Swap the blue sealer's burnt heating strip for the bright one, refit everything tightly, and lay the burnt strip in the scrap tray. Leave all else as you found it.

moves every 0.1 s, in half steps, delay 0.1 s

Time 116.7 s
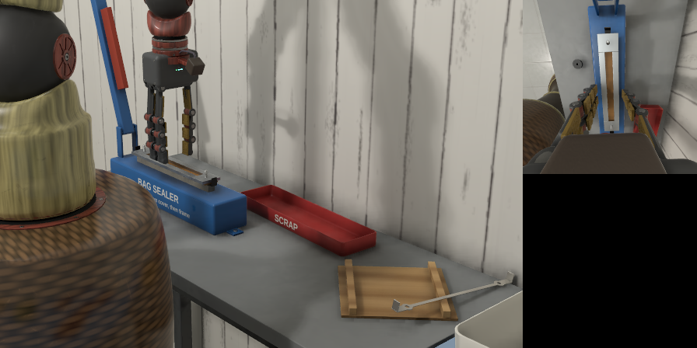C519 R460615619500600500576500565051e443463556

R498496498
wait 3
R500504498
R500512498
R498516498
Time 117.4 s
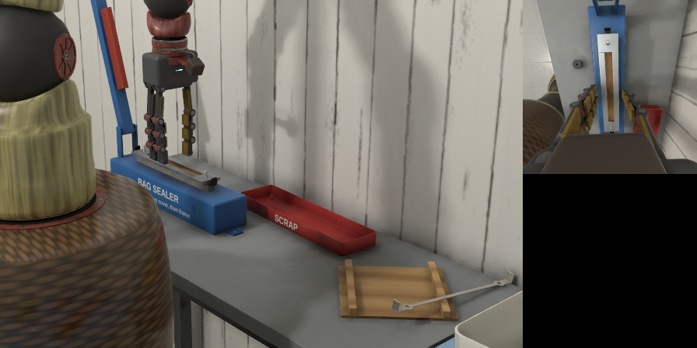C519 R460616620500600500576500565051e443463557

R498514500
R498508498
hold
hold
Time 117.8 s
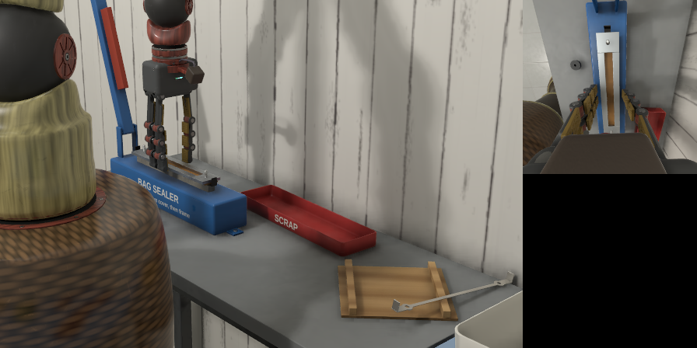C519 R460619620500600500576500565051e443465559

R500496498500500500482
R500496498
hold
hold
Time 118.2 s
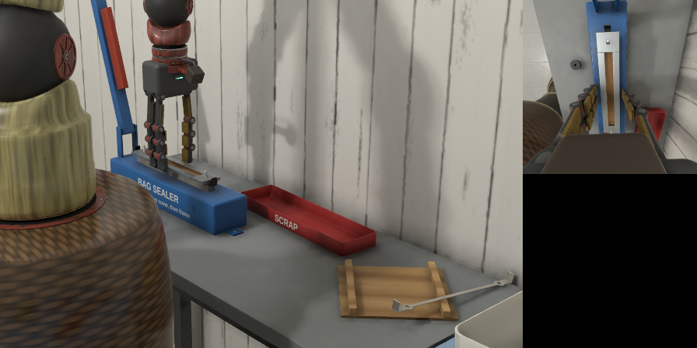C519 R460619620500600500576500565049e443465559

hold
hold
hold
R500496498500500500492
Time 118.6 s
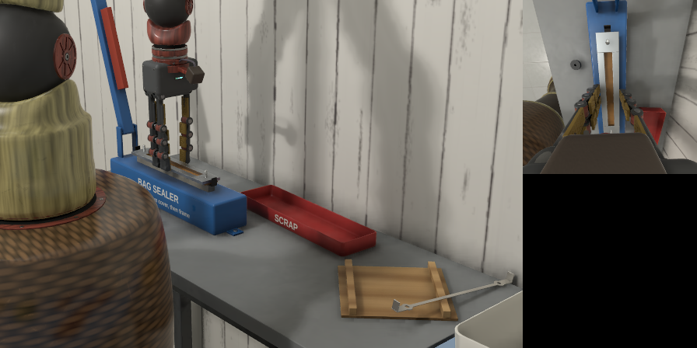C519 R460619620500600500576500565039e443465559

hold
hold
hold
hold
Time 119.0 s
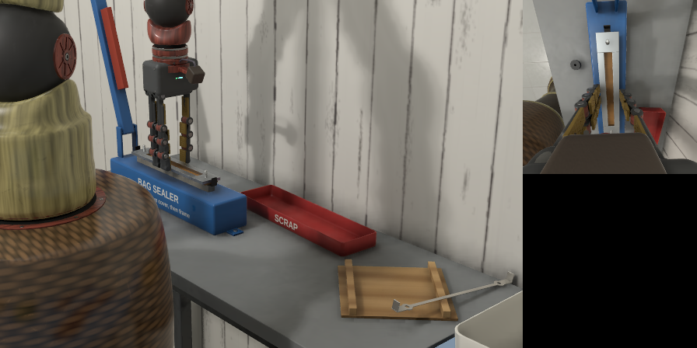C519 R460619620500600500576500565039e443465559

hold
R498488496
R498478496
R500468498
R500464498
